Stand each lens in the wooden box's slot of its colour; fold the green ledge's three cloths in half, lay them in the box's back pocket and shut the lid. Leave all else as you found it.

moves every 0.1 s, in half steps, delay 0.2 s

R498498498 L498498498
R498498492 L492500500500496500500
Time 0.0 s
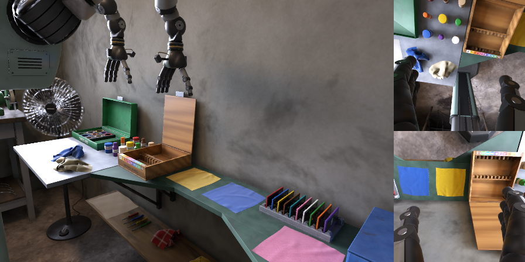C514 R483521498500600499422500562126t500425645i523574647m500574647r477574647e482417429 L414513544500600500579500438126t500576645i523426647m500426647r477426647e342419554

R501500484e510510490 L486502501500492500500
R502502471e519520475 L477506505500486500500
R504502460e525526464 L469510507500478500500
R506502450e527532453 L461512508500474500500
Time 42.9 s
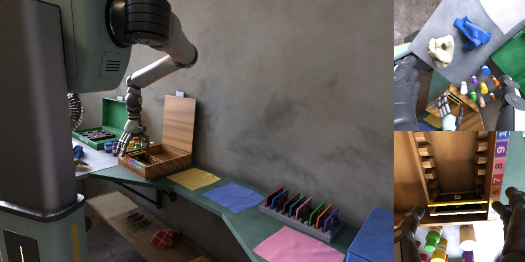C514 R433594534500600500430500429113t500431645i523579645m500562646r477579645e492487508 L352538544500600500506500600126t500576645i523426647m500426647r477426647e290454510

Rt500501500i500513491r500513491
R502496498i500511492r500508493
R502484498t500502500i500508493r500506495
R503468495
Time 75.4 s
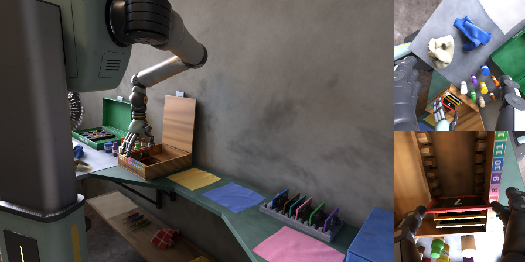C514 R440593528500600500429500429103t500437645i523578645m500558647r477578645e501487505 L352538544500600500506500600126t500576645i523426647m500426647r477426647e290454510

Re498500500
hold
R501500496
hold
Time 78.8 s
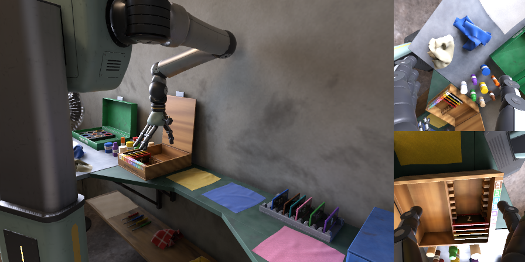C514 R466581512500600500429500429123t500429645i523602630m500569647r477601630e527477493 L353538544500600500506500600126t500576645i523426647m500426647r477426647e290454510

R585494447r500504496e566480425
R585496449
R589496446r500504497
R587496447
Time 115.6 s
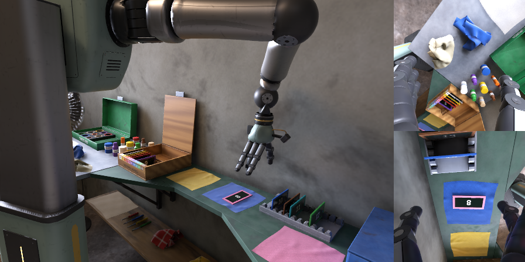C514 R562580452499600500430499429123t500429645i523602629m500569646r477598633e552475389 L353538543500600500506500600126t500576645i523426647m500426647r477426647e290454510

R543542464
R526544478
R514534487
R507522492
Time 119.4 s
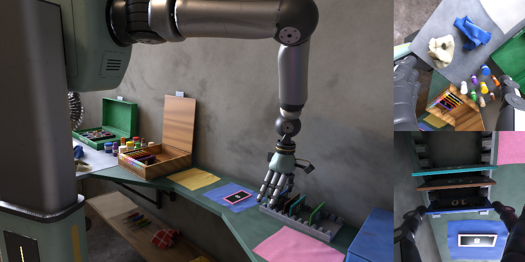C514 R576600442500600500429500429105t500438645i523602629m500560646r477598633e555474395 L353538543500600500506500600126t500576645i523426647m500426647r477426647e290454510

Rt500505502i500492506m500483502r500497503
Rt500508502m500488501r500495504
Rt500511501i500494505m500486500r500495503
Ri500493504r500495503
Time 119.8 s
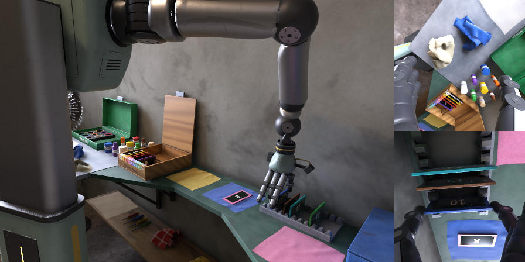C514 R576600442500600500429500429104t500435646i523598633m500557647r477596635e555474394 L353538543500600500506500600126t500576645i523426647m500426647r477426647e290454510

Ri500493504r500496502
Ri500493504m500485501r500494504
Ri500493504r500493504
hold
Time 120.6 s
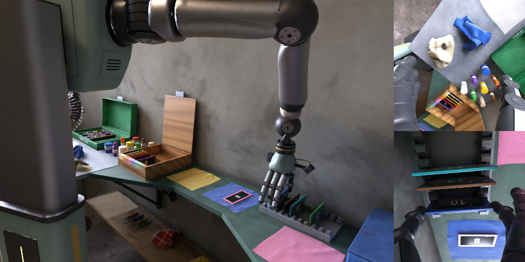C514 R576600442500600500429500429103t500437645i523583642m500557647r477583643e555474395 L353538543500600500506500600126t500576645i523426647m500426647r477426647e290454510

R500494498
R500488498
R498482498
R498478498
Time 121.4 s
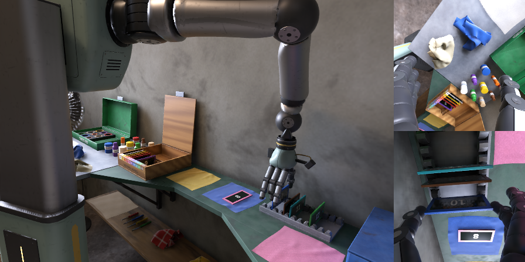C514 R576595442500600500429500429103t500437645i523579644m500557647r477580644e554473391 L353538543500600500506500600126t500576645i523426647m500426647r477426647e290454510

R498468498
R498466498
R494456501
R484450510
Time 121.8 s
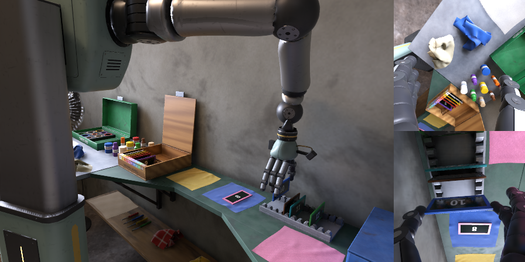C514 R576588442500600500429500429103t500437645i523579644m500557647r477580644e552472387 L353538543500600500506500600126t500576645i523426647m500426647r477426647e290454510

R462462524
R444480534
R435492542
R432496543
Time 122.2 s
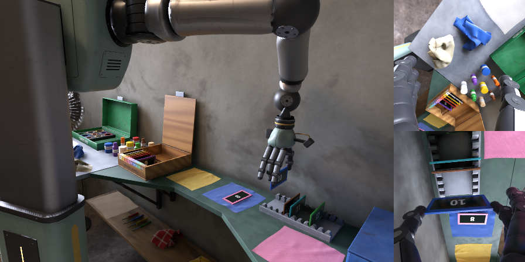C514 R572579445500600500429500429103t500437645i523579645m500557647r477580644e550472384 L353538543500600500506500600126t500576645i523426647m500426647r477426647e290454510

R433498543
R433500543
R435500542
R433498543
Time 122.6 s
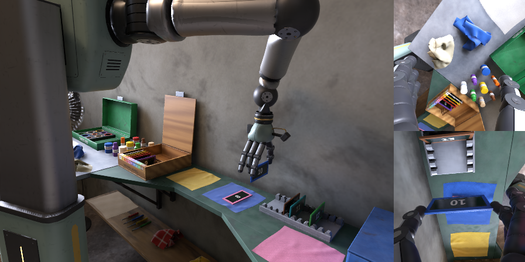C514 R558578454500600500429500429103t500437645i523579645m500557647r477580644e553472390 L353538544500600500506500600126t500576645i523426647m500426647r477426647e290454510

R433498541
R431498541500498502500
R431498541
R433500541
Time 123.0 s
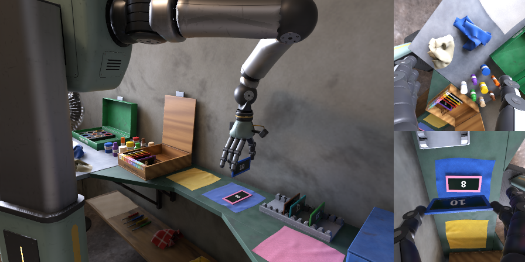C514 R543579464500600500429500429103t500437645i523579645m500557647r477580644e557473401 L353538543500600500506500600126t500576645i523426647m500426647r477426647e290454510

R431500539e511506579
R431498539e507504582
R433498539e502502587
R430500537
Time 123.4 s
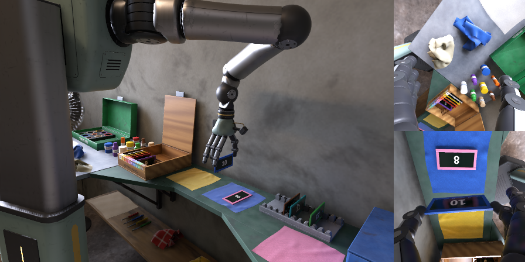C514 R528579473500600499430499429103t500437645i523579645m500557647r477580644e560475416 L353538544500600500506500600126t500576645i523426647m500426647r477426647e290454510

R431498539
R430498535
R429500533
R430500535
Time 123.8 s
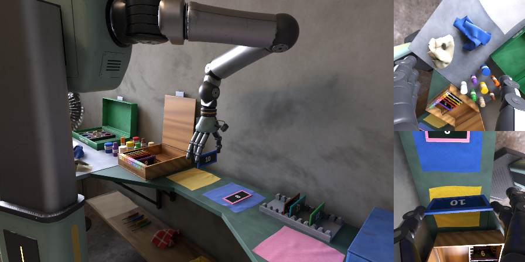C514 R514579482500600499430500429103t500437645i523579645m500557647r477580644e559476435 L353538544500600500506500600126t500576645i523426647m500426647r477426647e290454510

R430498535
R430498535
R429500533e461506586
R427500534502500502500e455498585
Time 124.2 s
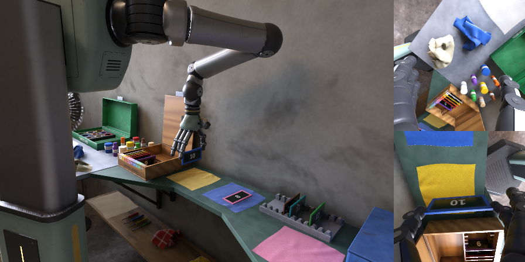C514 R499579490500600499430499429103t500437645i523579645m500557647r477580644e555478455 L353538544500600500506500600126t500576645i523426647m500426647r477426647e290454510

R429498533e449488585
R429498533e444490582
R431498533e444500571
R431500533e442508563
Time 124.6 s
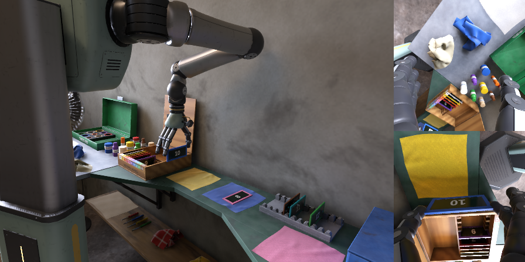C514 R483579498500600500430500429103t500437645i523579645m500557647r477580644e545478474 L352538544500600500506500600126t500576645i523426647m500426647r477426647e290454510

R429500533e438496564
R431502533e432482564
R436508534
R440514533
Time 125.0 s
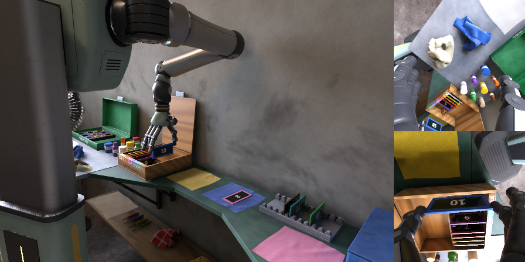C514 R468579506500600500430500429103t500437645i523579645m500557647r477580644e531478489 L352538544500600500506500600126t500576645i523426647m500426647r477426647e290454510

R453518528
R464518524500500502500
R477514515
R488508509
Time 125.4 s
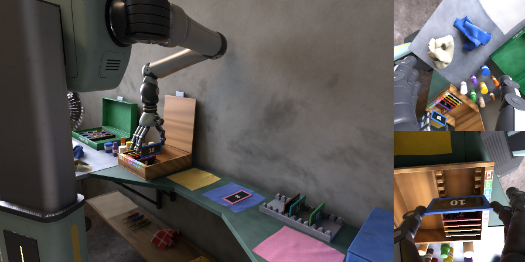C514 R455582514500600500430500429103t500437645i523579645m500557647r477580644e518479499 L352538544500600500506500600126t500576645i523426647m500426647r477426647e290454510

R496502501500500500500
R500500498
hold
hold
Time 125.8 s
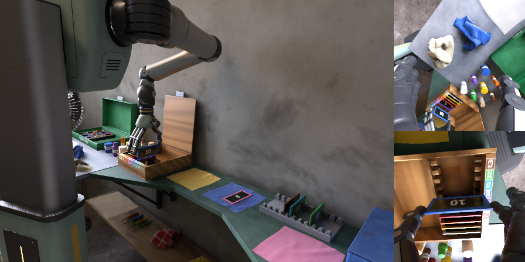C514 R451585517500600500430500429103t500437645i523579645m500557647r477580644e514481501 L352538544500600500506500600126t500576645i523426647m500426647r477426647e290454510

hold
hold
R503498495
R505498495
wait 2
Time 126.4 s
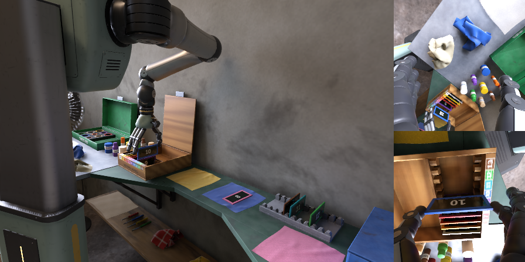C514 R451585517500600500430500429103t500437645i523579645m500557647r477580644e514481501 L352538544500600500506500600126t500576645i523426647m500426647r477426647e290454510

hold
R500500498
R498502500
R498504500
R500506498
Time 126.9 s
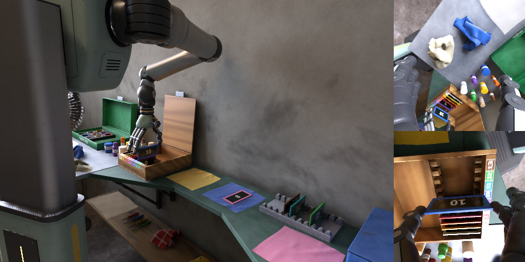C514 R451585517500600500430500429103t500437645i523579645m500557647r477580644e515481501 L352538544500600500506500600126t500576645i523426647m500426647r477426647e290454510

R502508498
R502508498
R500508498
R500510498
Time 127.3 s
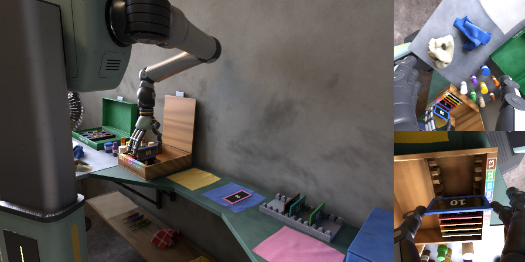C514 R451587517500600500430500429103t500437645i523579645m500557647r477580644e514482501 L352538544500600500506500600126t500576645i523426647m500426647r477426647e290454510

R502510498
R502508498
R502508498
R501510496
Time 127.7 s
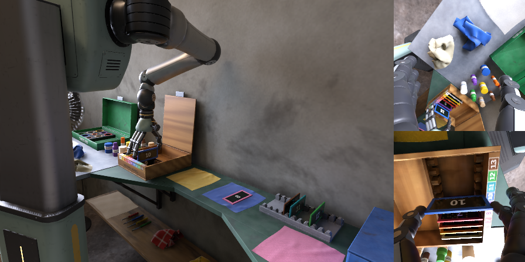C514 R451589517500600500430500429103t500437645i523579645m500557647r477580644e514484501 L352538544500600500506500600126t500576645i523426647m500426647r477426647e290454510

R501510496
R502508498
R502508498
R502510498
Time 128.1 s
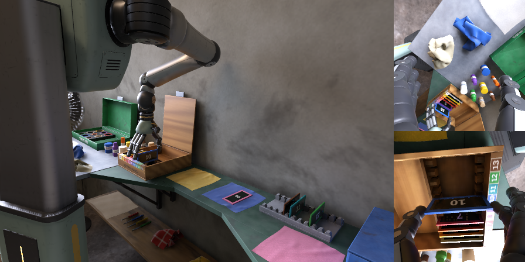C514 R451591517500600500430500429103t500437645i523579645m500557647r477580644e513485501 L352538544500600500506500600126t500576645i523426647m500426647r477426647e290454510

R502510498
R502508498
R500506498
hold
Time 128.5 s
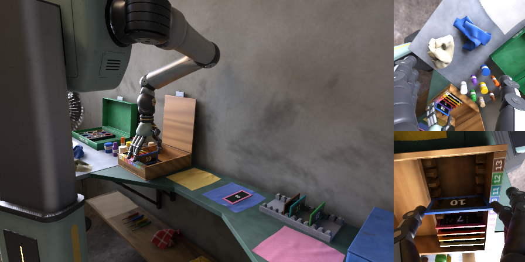C514 R451594517500600500430500429103t500437645i523579645m500557647r477580644e513487500 L352538544500600500506500600126t500576645i523426647m500426647r477426647e290454510

R502500498
hold
hold
R502498498t500506502m500491501r500499500
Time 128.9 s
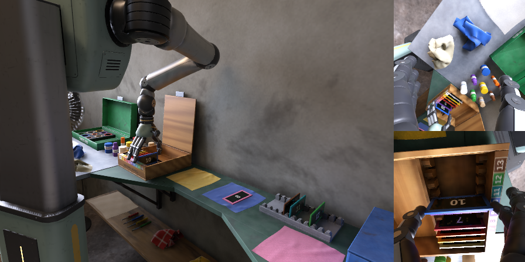C514 R451595517500600500430500429103t500437645i523579645m500557647r477580644e513487500 L352538544500600500506500600126t500576645i523426647m500426647r477426647e290454510

Rt500501500m500499500r500499500
Rt500499500m500501500r500501500
Rr500501500
Rt500499500m500501500
Rt500499500
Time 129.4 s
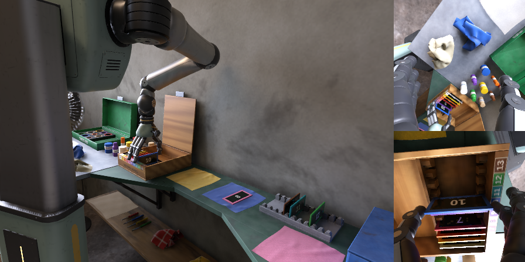C514 R451595517500600500430500429106t500435645i523579645m500559646r477580644e513487500 L352538544500600500506500600126t500576645i523426647m500426647r477426647e290454510

Rt500496500m500504500
Rt500492500i500511494m500509500r500510494
R502498498500502500500i500516491m500509500r500513492
Rt500496500i500516490r500514492
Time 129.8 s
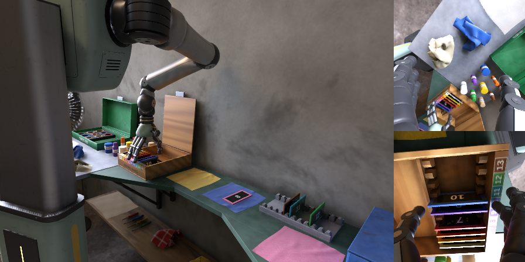C514 R451595517500600500430500429111t500433645i523579644m500561646r477581644e513487500 L352538544500600500506500600126t500576645i523426647m500426647r477426647e290454510

Rt500500501i500514490r500513491
Rt500502500i500510493r500510492
R502496498r500507494
R502484498i500504497e499484504
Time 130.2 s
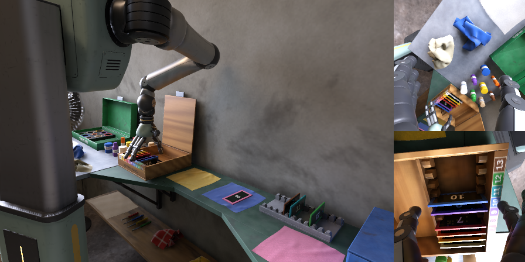C514 R451595517500600500429500429124t500427645i523597633m500569646r477597634e513487500 L352538544500600500506500600126t500576645i523426647m500426647r477426647e290454510

R502468498
R507448492500498500500
R520438488
R548454474
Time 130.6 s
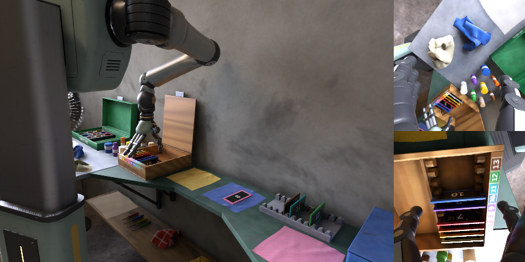C514 R451590517500600500429500429122t500429645i523603629m500569646r477599633e513484501 L352538544500600500506500600126t500576645i523426647m500426647r477426647e290454510

R573474458500500500500
R590488450
R593494449e578482436
R592496450
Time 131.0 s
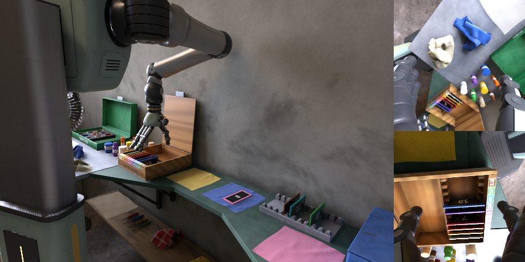C514 R463581511500600500430500429122t500429645i523603629m500569646r477599633e524478495 L352538544500600500506500600126t500576645i523426647m500426647r477426647e290454510

R588494451
R589494448
R590494450
R590496450502500498500e557486404
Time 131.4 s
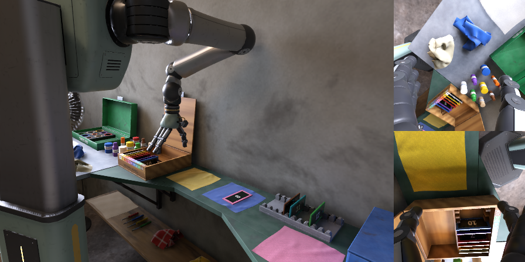C514 R482580500500600500430500429122t500429645i523603629m500569646r477599633e541475479 L352538544500600500506500600126t500576645i523426647m500426647r477426647e290454509

R590496450e546486400
R589496448e540490391
R589498446
R587498447
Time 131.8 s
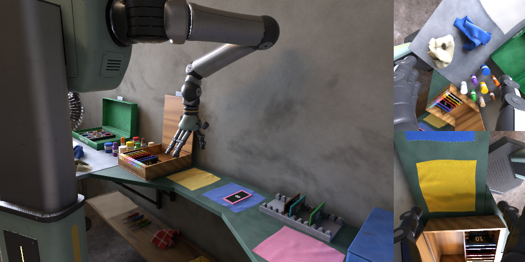C514 R502579489500600501430501429122t500429645i523603629m500569646r477599633e554472457 L353538544500600500506500600126t500576645i523426647m500426647r477426647e290454509

R587496447
R587496447
R586498445498500498500
R584500443
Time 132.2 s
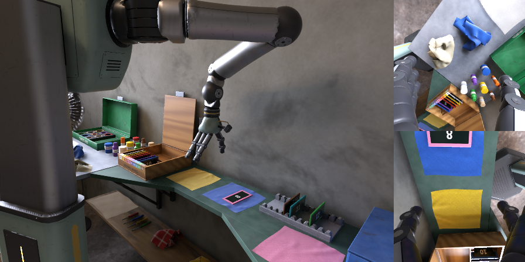C514 R521579478500600501430500429122t500429645i523603629m500569646r477599633e560472430 L353538543500600500506500600126t500576645i523426647m500426647r477426647e290454509

R584500443
R584500443
R584500441
R579500440
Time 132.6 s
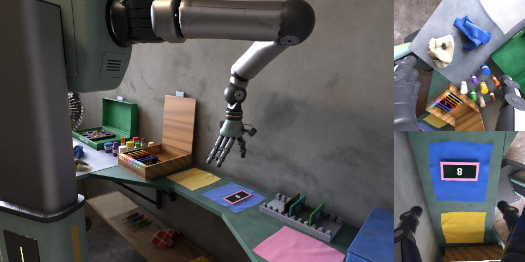C514 R539579466500600500430500429122t500429645i523603629m500569646r477599633e558473406 L353538544500600500506500600126t500576645i523426647m500426647r477426647e290454510

R581502440
R582502442
R581502440
R579502440
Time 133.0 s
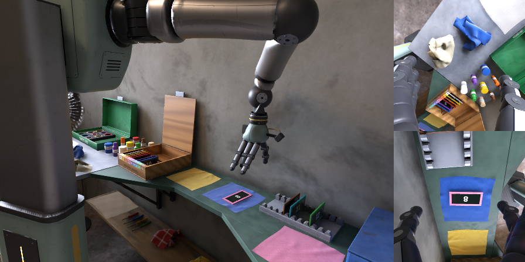C514 R557580453499600500430500429122t500429645i523603629m500569646r477599633e553475390 L353538543500600500506500600126t500576645i523426647m500426647r477426647e290454510

R579502440e487506478
R579510440
R572522446
R552536458
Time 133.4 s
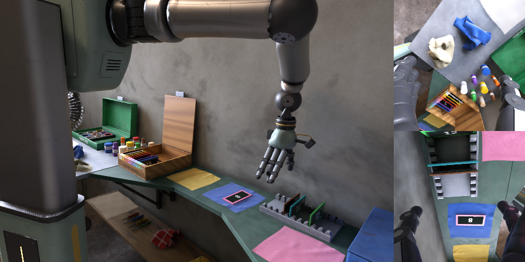C514 R575581441499600500430500429122t500429645i523603629m500569646r477599633e549475382 L353538543500600500506500600126t500576645i523426647m500426647r477426647e290454510

R531544473
R515540485
R508528490
R503512495
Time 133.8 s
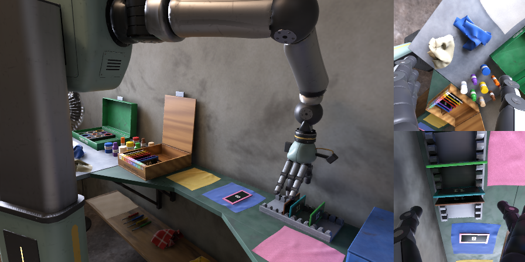C514 R586589432499600500430500429122t500429645i523603629m500569646r477599633e550474383 L353538543500600500506500600126t500576645i523426647m500426647r477426647e290454510

hold
R496498499
hold
hold
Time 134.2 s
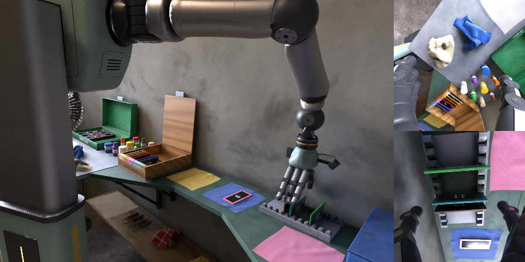C514 R587592432500600500430500429122t500429645i523603629m500569646r477599633e551474385 L353538543500600500506500600126t500576645i523426647m500426647r477426647e290454510

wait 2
R496498501
hold
R496498499
hold
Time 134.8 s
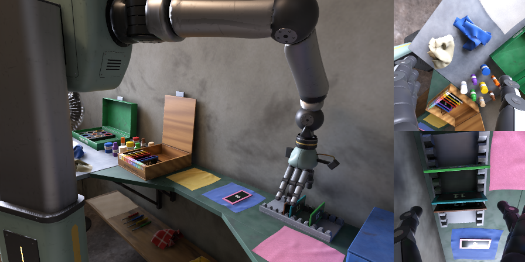C514 R587592432500600500430500429122t500429645i523603629m500569646r477599633e551474385 L353538543500600500506500600126t500576645i523426647m500426647r477426647e290454510

hold
R500504498
R500510498
R498516498
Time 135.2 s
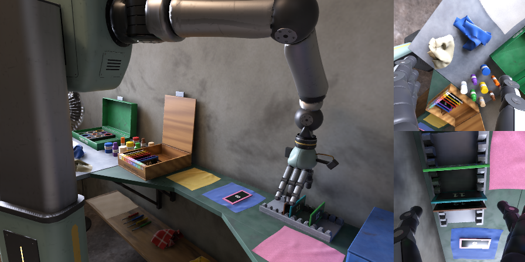C514 R586592432500600500430500429122t500429645i523603629m500569646r477599633e551474385 L353538543500600500506500600126t500576645i523426647m500426647r477426647e290454510

R498520498
R498522498500502500500
R498522498
R498516500
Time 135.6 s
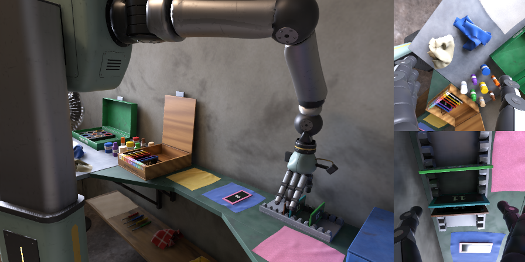C514 R586596432500600500430500429122t500429645i523603629m500569646r477599633e552474388 L353538543500600500506500600126t500576645i523426647m500426647r477426647e290454510

R498510498
R498504498
R498500498
hold
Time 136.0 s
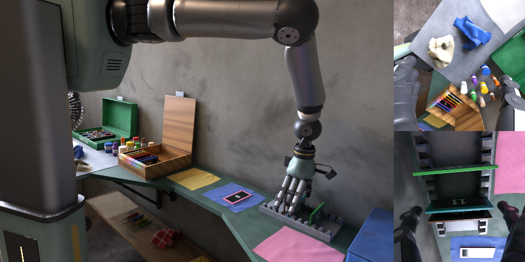C514 R586600432500600500429500429122t500429645i523603629m500569646r477599633e553475391 L353538543500600500506500600126t500576645i523426647m500426647r477426647e290454510

hold
Rt500504500m500496500r500504496
Rt500507500m500492500
R498498498t500510500m500489500
Rt500510500m500495500
Rm500495500
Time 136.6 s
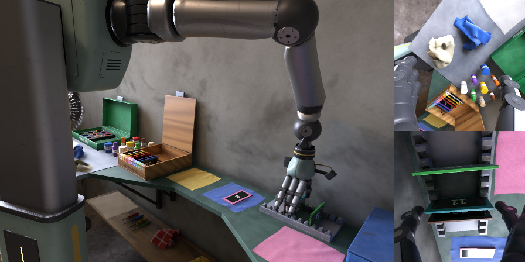C514 R586600432500600500429500429112t500434645i523603629m500564647r477599633e553475391 L353538543500600500506500600126t500576645i523426647m500426647r477426647e290454510

Rt500497501m500496501
Rt500499501i500498502m500488502r500502498
Rt500503502i500494505m500483502r500499501
Rt500508502i500492506r500496503
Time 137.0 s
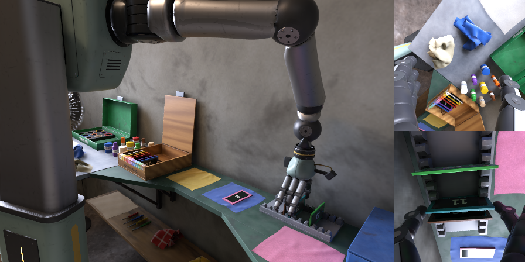C514 R586600432500600500429500429106t500437645i523603629m500560646r477598633e553475391 L353538543500600500506500600126t500576645i523426647m500426647r477426647e290454510

Rt500512501i500493506m500486500r500494504
Ri500494505r500494504
Ri500493505r500493504
Rt500509502m500485501r500493504
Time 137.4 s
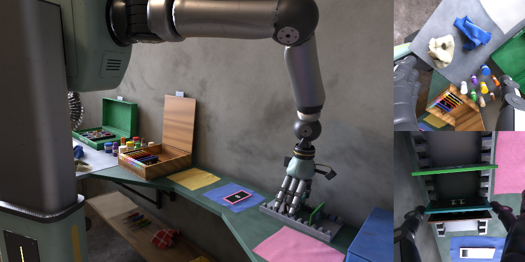C514 R586600432500600500429500429103t500436645i523595635m500557647r477593637e553475391 L353538543500600500506500600126t500576645i523426647m500426647r477426647e290454510

Rr500493504
Ri500496502m500484501r500493504
Rt500510501i500495503r500493504
hold
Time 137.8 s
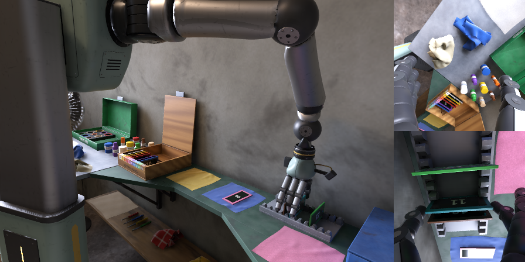C514 R586600432500600500429500429103t500437645i523589640m500558647r477585641e553475391 L353538543500600500506500600126t500576645i523426647m500426647r477426647e290454510

Ri500495503r500496502
hold
R498496498
R498492498e505492503
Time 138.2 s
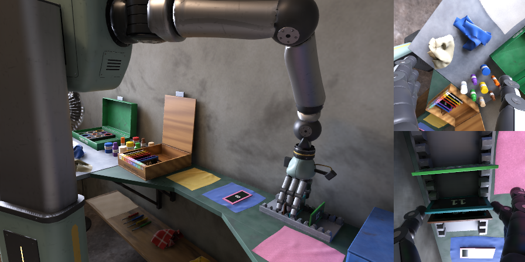C514 R586600432500600500429500429103t500437645i523583643m500558647r477579645e553475391 L353538543500600500506500600126t500576645i523426647m500426647r477426647e290454510

R498486498
R498484498
R500478500
R498472500
